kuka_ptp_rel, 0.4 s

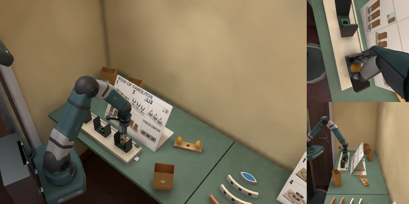R joints -24 34 115 30 -35, 426 155 89, -31 -51 -80, 42 68 -60, 34, tips 16 23 125, 24 71 126, 6 73 126. Torso joints 688. Base. Camera 42 -846 1451, 35 61 -70, 88 -48 2

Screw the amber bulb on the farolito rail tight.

PTP_REL {A1 4.10, A2 -0.47, A3 1.06, A4 -0.56, A5 41.40}
GRIP(17.5)
SET_thumb({thumb_x 1.2, thumb_y 9.6, thumb_z -2.3})
SET_index({index_x -0.3, index_y -3.8, index_z -1.3})
SET_middle({middle_x 0.0, middle_y -8.6, middle_z -1.4})
